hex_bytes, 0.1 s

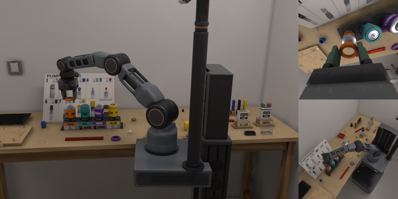R -432 465 1579, 1 99 14, 100 0 -5, 48. Base. Camera 647, 0 29 96, 100 -1 0

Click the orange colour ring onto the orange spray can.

7FB804835800800800940800800800
